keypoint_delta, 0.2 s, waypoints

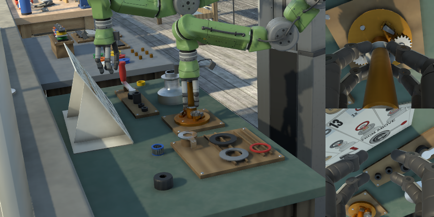R -235 514 1882, 0 100 0, 25 0 97, 30, tips 18 -23 147, 18 23 147, -18 23 147, -18 -23 147. L 51 608 1719, 0 100 0, -1 0 -100, 18, tips 20 16 146, 18 -18 146, -18 -16 146, -18 18 146. Base. Camera 686, -3 34 94, 100 7 0

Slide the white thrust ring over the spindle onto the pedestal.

R500500500499500495501500504t500500500i500500500m500500500r500500500 L500500500500500514500500485t499502499i500501499m500500499r500498499 B500500500
